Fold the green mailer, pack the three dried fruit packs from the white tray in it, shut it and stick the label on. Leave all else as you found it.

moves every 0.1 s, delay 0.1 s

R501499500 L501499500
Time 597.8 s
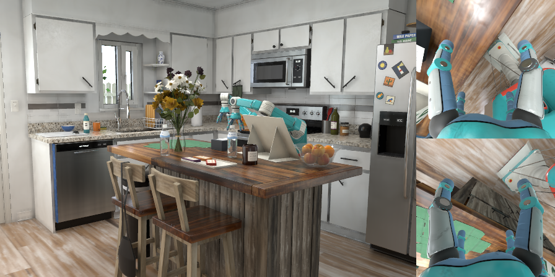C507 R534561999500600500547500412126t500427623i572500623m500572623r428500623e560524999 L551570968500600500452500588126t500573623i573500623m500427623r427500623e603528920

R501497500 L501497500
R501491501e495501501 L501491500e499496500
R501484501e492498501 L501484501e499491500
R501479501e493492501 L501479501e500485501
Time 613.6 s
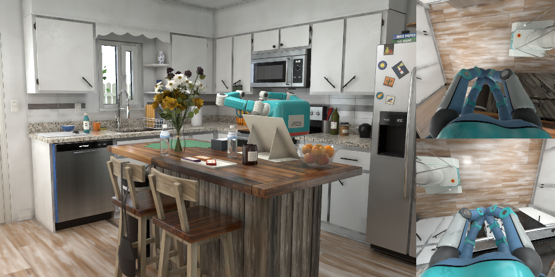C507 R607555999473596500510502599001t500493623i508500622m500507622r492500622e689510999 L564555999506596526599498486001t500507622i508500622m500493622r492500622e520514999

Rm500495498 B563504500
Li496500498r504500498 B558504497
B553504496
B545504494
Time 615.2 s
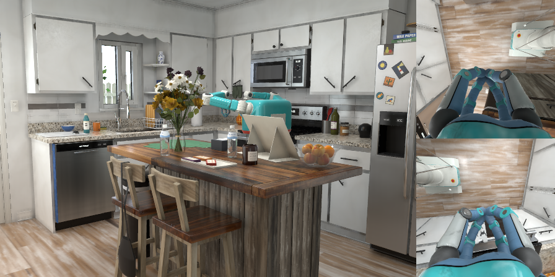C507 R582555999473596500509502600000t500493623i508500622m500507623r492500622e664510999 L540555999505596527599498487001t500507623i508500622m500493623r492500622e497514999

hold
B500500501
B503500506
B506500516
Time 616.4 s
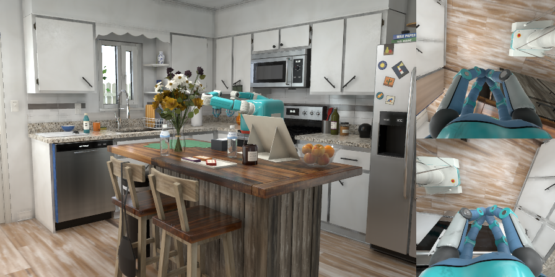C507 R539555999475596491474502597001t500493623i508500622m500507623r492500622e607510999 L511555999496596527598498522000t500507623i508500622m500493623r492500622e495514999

B532514556
B533516557
B533518556
R500499499 B532521552
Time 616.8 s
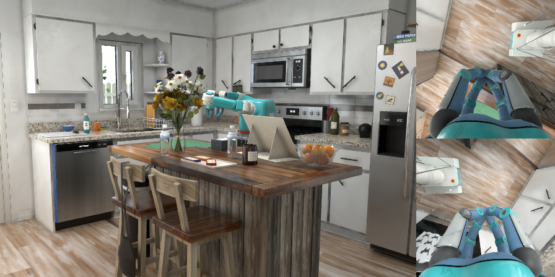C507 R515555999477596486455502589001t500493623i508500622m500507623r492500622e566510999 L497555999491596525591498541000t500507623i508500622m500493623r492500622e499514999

B531523547
B530525542
B527526535
B523528526
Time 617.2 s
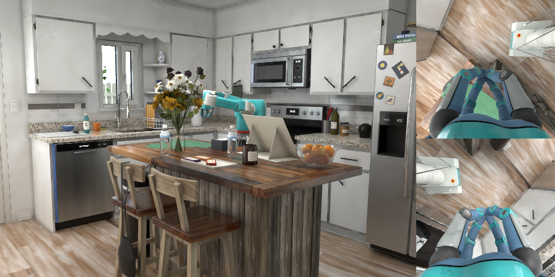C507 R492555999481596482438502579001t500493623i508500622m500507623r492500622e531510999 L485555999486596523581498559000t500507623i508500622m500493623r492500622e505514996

B518530517
B514531507
R503498501 B510532496
R503498501 L502498501 B505533487
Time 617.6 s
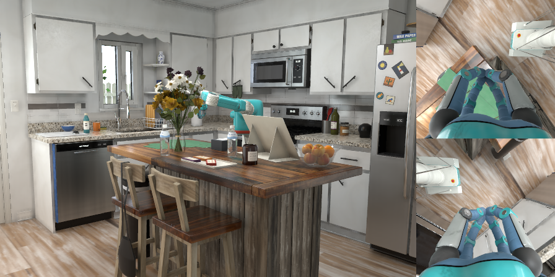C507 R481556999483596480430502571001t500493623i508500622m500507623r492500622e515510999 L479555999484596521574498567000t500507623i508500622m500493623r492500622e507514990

B503534487
B505533505
B510533520
B514534522
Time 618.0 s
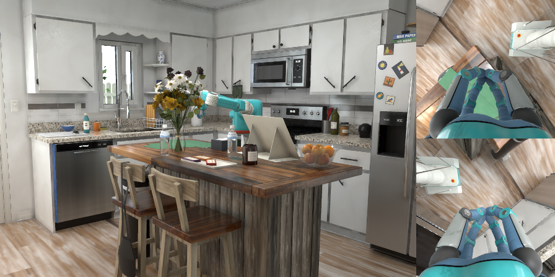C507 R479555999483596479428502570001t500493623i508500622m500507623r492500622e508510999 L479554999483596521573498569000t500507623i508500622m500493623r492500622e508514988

R498500500 L498500500 B518534527
B521535533
Rr504500498 L501499499 B524537539
R499499498i496500498 B527539546
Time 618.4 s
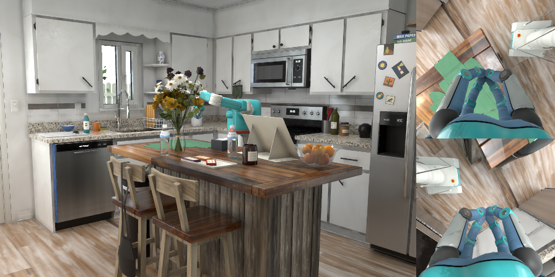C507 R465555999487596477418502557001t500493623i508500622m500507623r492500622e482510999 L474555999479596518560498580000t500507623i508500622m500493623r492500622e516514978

L500499499 B529540553
B530542556
R501499499 B531544557
B531546557
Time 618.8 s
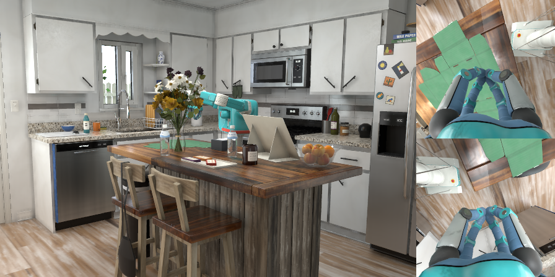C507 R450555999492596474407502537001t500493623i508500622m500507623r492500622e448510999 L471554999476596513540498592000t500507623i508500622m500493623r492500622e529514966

B530548556
L501499500 B529550552
B527553547
B525555541
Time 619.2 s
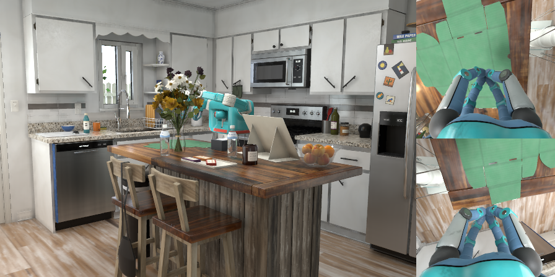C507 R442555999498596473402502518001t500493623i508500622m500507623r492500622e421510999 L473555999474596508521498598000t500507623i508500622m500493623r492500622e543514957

Li495500498 B522557534
B518559526
Lr505500498 B513561517
B509562506
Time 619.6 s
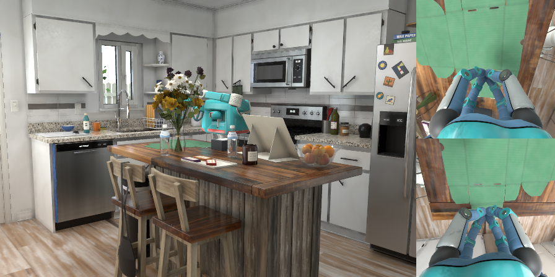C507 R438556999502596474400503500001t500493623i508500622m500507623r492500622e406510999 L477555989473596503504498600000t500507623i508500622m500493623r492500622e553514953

R502498503 B505564495
L501498502m500506498 B502565485
hold
hold
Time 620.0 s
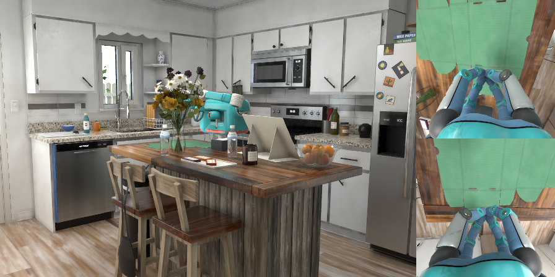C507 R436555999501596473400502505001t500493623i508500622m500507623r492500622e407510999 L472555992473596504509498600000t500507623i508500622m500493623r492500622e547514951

Lm500506497
L502499497
R500499499
hold
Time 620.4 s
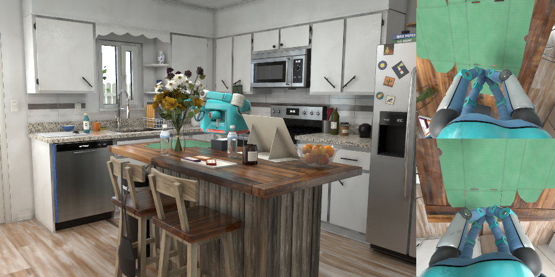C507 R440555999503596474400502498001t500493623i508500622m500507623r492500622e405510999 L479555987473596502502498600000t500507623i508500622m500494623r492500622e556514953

R500498503
hold
hold
R503507506499499497500 L514508493503500501500 B500500497
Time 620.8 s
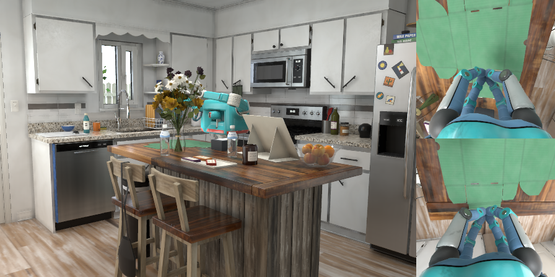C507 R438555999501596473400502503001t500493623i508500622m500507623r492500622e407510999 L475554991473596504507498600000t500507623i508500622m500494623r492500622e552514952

R502517516499500494500 L524517490506501501500
R504522529498500491500 L531520493508501501500i496500498
R504524530497500490500 L536523491509502502500r504500498
R507527525497498490500 L541527483510500502500
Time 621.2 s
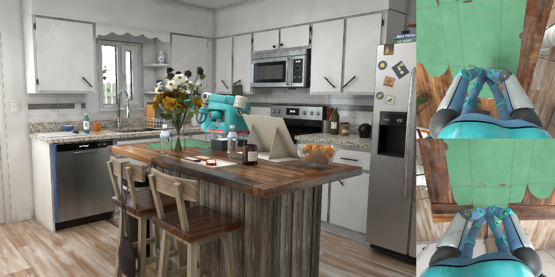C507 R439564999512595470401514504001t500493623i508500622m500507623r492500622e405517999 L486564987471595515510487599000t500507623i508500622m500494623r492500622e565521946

R509527523497497490500 L544526483510499501500
R509527523497497490500 L546525484509499501500
R508528520497498491500 L544526484509499501500
R507529514498498492500 L539529486509499501500e548499511
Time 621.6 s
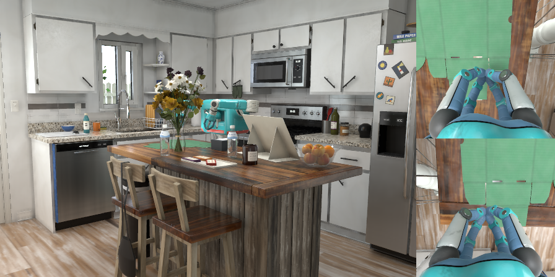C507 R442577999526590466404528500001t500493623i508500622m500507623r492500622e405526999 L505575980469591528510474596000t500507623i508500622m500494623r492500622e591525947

R506529509499498494500 L530532489507500501500
R505529504r505500498 L516535496504500501500
R504526500 L504534502
R502516499 L500522502
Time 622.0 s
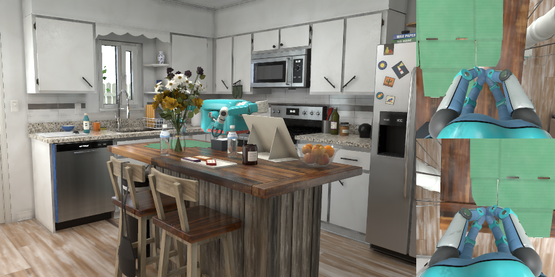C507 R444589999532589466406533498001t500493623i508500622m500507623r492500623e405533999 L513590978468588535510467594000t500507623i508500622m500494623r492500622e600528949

Ri495500498
L500499501500500500500
hold
Lm500505497
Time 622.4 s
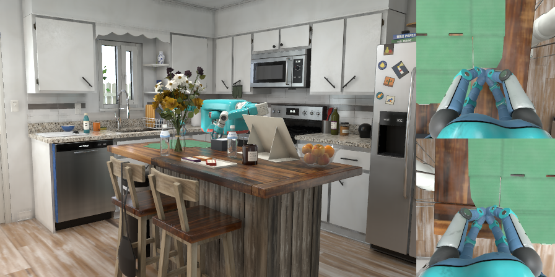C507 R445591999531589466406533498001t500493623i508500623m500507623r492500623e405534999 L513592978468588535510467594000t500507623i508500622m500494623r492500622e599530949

hold
R500499500
R499499500 L500499500
hold
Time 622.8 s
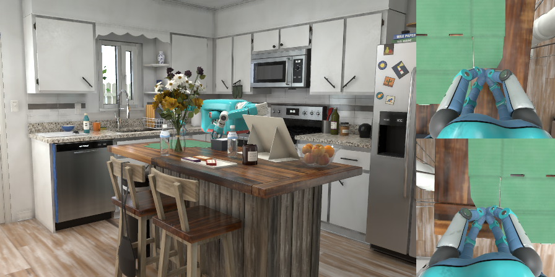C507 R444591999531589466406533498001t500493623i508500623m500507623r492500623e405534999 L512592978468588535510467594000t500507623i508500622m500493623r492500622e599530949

R500499500
hold
hold
R500509499e500504498 L499509501
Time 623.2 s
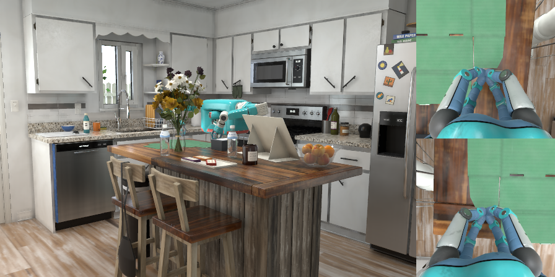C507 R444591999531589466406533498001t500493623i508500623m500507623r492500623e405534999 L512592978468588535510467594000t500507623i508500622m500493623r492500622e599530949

R500520498499501500500e500509498 L498519502500501500500
R500521498 L499520502
R501515499 L500515502
R501509500500500500500 L500510501
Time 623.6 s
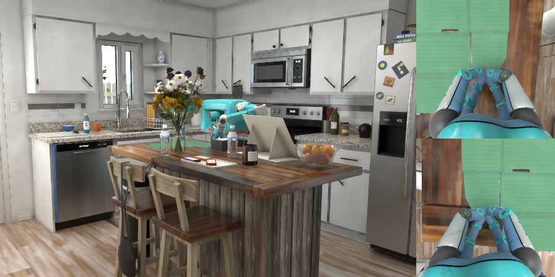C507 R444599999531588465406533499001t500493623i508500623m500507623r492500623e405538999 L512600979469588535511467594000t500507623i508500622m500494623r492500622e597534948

R500506501 L501507500
R500505501r504500498 L501507500
hold
hold
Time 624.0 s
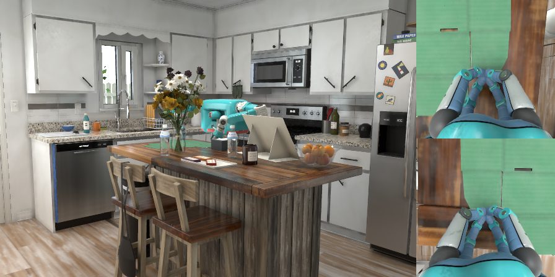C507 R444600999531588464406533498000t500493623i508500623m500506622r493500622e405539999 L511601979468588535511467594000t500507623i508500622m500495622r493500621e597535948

R500503500r503500498 L501503501m500503499r502500499
R501501499 L500500502i496500498
R504501496i496500498 L497499505
R506500494r503500499 L495500507r502500499
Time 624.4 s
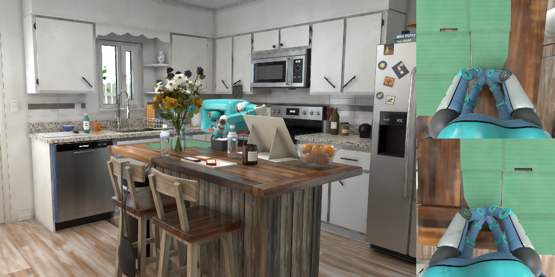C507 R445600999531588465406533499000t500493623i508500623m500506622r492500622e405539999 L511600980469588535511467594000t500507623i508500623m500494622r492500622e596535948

Rm500497499
R504501496m500496498
Rm500496498 L497500504m500504498
hold
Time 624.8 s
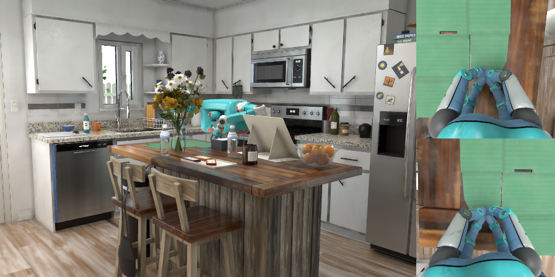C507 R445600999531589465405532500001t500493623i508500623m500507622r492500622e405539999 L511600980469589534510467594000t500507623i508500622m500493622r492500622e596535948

hold
R503501497498499498500 L498500503502500502500
R502501497496499497500 L498500503504500503500
R502501498492500492500 L499501502508501507500
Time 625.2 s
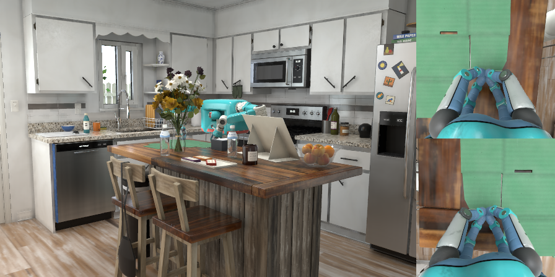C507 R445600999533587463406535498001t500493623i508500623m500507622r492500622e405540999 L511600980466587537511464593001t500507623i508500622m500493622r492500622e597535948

R503501499488499488500 L499501502513501511500
R503502499485499486500 L499501501515500514500
R503502499484499486500 L499501501516500514500
R504501498485499486500 L499501502515501514500
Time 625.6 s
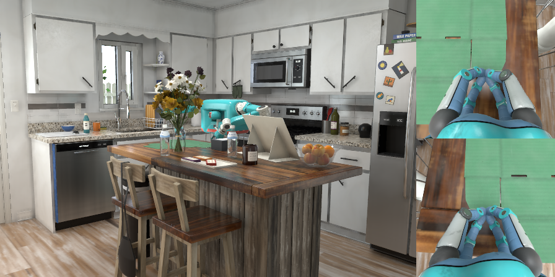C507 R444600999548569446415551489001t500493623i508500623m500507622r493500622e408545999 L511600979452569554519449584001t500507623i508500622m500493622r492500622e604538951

R504501498486499487500 L499500502514501513500
R504498497489500490500 L498498502510500510500
R505497497494500495500 L497496503506500506500
R504497497
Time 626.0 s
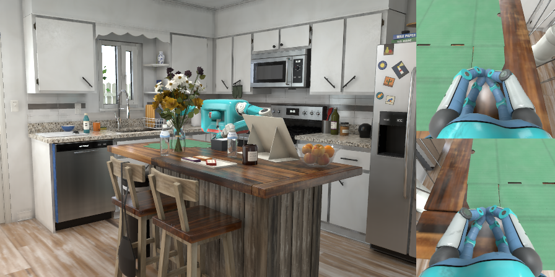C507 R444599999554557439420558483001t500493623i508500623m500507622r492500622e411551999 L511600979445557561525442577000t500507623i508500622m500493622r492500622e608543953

R504497497
R504498497499499499500r503500498
hold
hold
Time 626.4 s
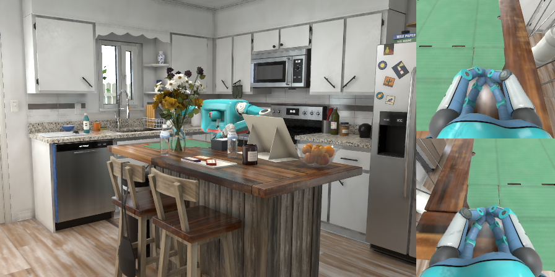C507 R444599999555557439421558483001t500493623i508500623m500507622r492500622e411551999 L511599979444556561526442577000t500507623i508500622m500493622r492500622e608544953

R505496497500500500500 L498496506500501499500
R505493496501500501500 L497494507499501498500
R506489495501499501500 L496489508499501499500
R508485494501499501500 L495485509499501500500
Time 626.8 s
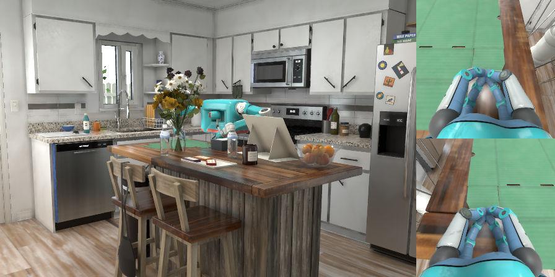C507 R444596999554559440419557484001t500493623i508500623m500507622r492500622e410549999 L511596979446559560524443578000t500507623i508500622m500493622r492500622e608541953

R510483492501499501500 L493483511499501499500
R511483490501499501500 L492483512e493490496
R513484488501499501500 L490484514500500499500r503500499e492493496
R515486486502500501500 L488485516499500498500e488495495
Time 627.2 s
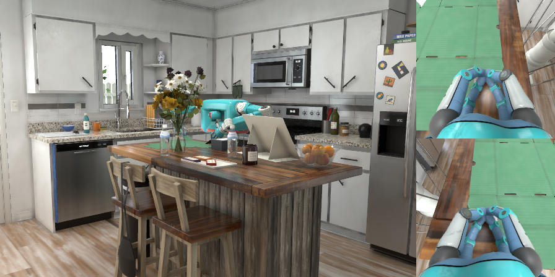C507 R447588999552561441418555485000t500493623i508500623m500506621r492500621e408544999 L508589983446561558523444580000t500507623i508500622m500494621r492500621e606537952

R517488484502500501500r503500499 L486487519m500504499
R519491482502499501500e493494475 L485491521499501498500
R520496481503499501500 L484496522499501498500
R520499480503500502500m500498500r503500499 L482497521498500498500t500491495i487500492m500512493r512500493
